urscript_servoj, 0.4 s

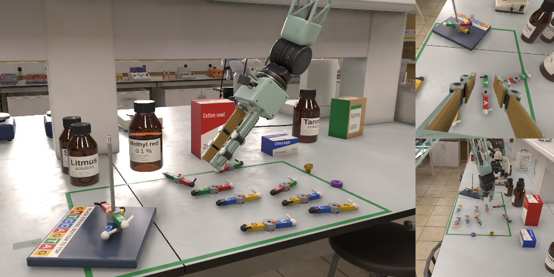R joints 52 43 118 -73 -30 30, 663 -540 1006, 64 -4 -77, -7 -100 -1, 49. Torso joints 219. Base. Camera 1090 321 1296, -41 -88 -24, -91 42 1
servoj([0.9003, 0.7441, 2.0601, -1.2657, -0.5237, 0.5306])
rq_move(184)
set_torso([0.219])
set_base([0.000, 0.000, 0.0000])

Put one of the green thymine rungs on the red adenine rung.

servoj([0.9521, 0.8104, 2.0401, -1.3152, -0.5902, 0.4416])
set_base([0.000, 0.000, 0.0003])
